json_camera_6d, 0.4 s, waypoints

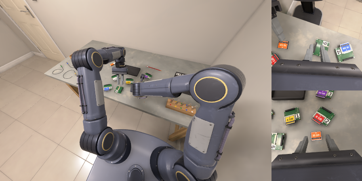R 27 -2 702, 5 1 100, 98 18 -5, 53. L -121 -59 714, -4 94 35, -99 -7 9, 20. Camera 620, 0 -59 -80
{"right": {"position": [0.027, -0.002, 0.702], "rotation": [0.183, -0.983, 0.004, 0.982, 0.183, -0.050], "gripper": 0.053}, "left": {"position": [-0.121, -0.059, 0.714], "rotation": [-0.110, 0.347, -0.932, -0.993, -0.072, 0.091], "gripper": 0.020}}

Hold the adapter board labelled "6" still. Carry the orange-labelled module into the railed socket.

{"right": {"position": [0.022, -0.002, 0.712], "rotation": [0.143, -0.990, 0.007, 0.985, 0.142, -0.103], "gripper": 0.053}, "left": {"position": [-0.108, -0.055, 0.744], "rotation": [-0.262, 0.320, -0.910, -0.952, -0.243, 0.188], "gripper": 0.020}}
